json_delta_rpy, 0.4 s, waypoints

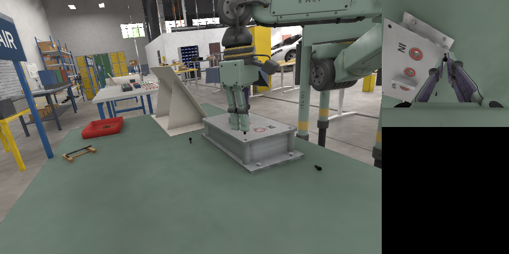R 668 -54 978, -1 0 -100, 99 10 -1, 9. Base. Camera 1070 247 1139, -60 -74 -30, -75 65 -12

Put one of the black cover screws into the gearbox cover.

{"arm": {"position": {"x": -0.9, "y": 0.4, "z": -1.0}, "rotation": {"roll": 0.0, "pitch": 0.0, "yaw": 0.5}, "grip": 0.00}}
